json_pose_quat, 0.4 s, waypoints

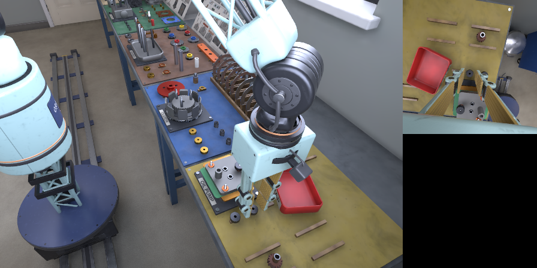R 589 -696 46, 0 0 -100, -100 -1 0, 35. Camera 344 -944 584, 29 66 -69, 92 -40 0
{"arm": {"position": [0.589, -0.696, 0.046], "rotation": [0.000, 0.709, -0.705, -0.002], "gripper": 0.035}}

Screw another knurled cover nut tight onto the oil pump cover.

{"arm": {"position": [0.590, -0.696, 0.038], "rotation": [0.001, 0.708, -0.706, 0.001]}}
